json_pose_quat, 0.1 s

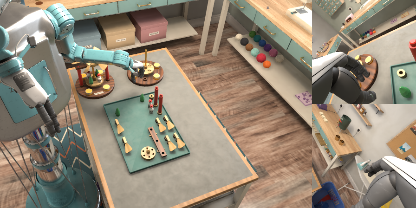R 440 -115 614, 0 0 -100, 100 -8 0, 96, tips 15 -12 123, 21 106 124, 4 106 125. L 155 550 137, 0 2 -100, 12 -99 -2, 34, tips 15 -22 124, 24 -71 126, 6 -72 125. Base. Camera 966 -324 1208, -42 54 -73, 76 65 4
{"right": {"position": [0.440, -0.115, 0.614], "rotation": [0.001, 0.736, 0.677, 0.000], "gripper": 0.096, "thumb": [0.015, -0.012, 0.123], "index": [0.021, 0.106, 0.124], "middle": [0.004, 0.106, 0.125]}, "left": {"position": [0.155, 0.550, 0.137], "rotation": [0.011, -0.998, -0.061, -0.001], "gripper": 0.034, "thumb": [0.015, -0.022, 0.124], "index": [0.024, -0.071, 0.126], "middle": [0.006, -0.072, 0.125]}, "base": [0.000, 0.000, 0.000]}

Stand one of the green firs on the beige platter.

{"left": {"position": [0.162, 0.493, 0.129], "rotation": [0.005, -0.997, -0.074, 0.001], "thumb": [0.015, -0.023, 0.124], "index": [0.024, -0.072, 0.125]}}
